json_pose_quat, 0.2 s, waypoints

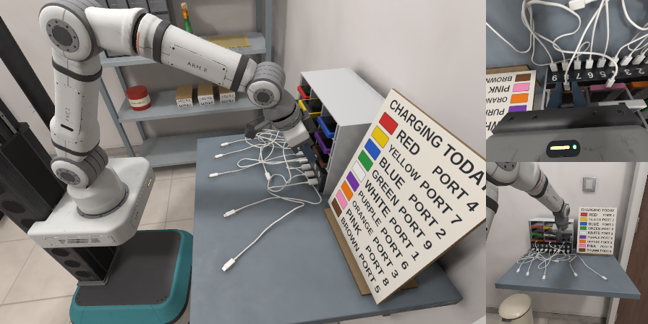R 708 -67 97, 50 5 -86, -11 99 0, 19. Camera 559 -555 508, -3 75 -66, 100 0 -5
{"arm": {"position": [0.708, -0.067, 0.097], "rotation": [0.261, -0.052, 0.964, 0.013], "gripper": 0.019}}

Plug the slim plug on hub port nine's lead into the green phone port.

{"arm": {"position": [0.696, -0.069, 0.106], "rotation": [0.263, -0.053, 0.963, 0.010]}}
